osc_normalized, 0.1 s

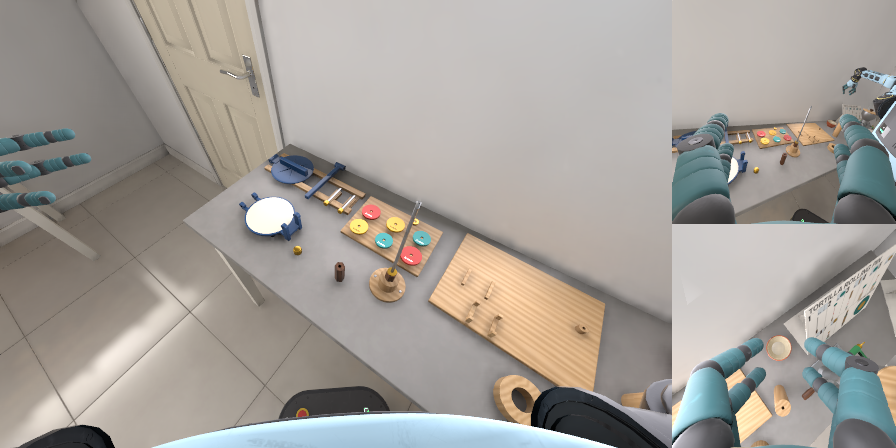R 158 -792 1193, 0 -50 -87, -97 -21 12, 42, tips 19 -29 131, 19 29 131, -19 29 131, -19 -29 131. L 412 347 1231, 34 -94 -7, -90 -34 26, 112, tips 19 66 131, 19 -66 131, -19 -66 131, -19 66 131. Base. Camera 126 -5 1443, 61 -4 -79, -7 -100 0

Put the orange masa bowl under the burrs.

[0.000, 0.006, -0.089, -0.008, 0.085, 0.097, 0.07, 0.000, -0.051, 0.000, 0.000, 0.053, 0.001, 0.000, 0.049, 0.000, 0.000, -0.051, 0.001, 0.000, 0.000, 0.000, 0.000, 0.000, 0.000, -1.00, 0.000, 0.000, 0.000, 0.000, 0.000, 0.000, 0.000, 0.000, 0.000, 0.000, 0.000, 0.000, 0.000, 0.000, 0.000]
